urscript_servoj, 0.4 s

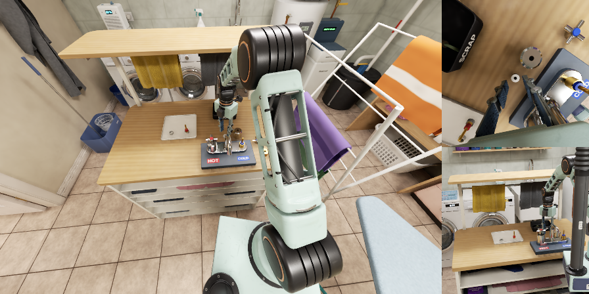R joints -24 43 -3 87 2 51 51, 553 203 56, 0 -1 -100, -51 -86 1, 39. Torso joints 367. Camera -7 146 645, 60 9 -80, 15 -99 0
servoj([-0.4113, 0.7483, -0.0539, 1.5138, 0.0383, 0.8815, 0.8814])
rq_move(182)
set_torso([0.367])

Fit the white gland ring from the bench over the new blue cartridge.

servoj([-0.4099, 0.7855, -0.0522, 1.5217, 0.0404, 0.8351, 0.8783])
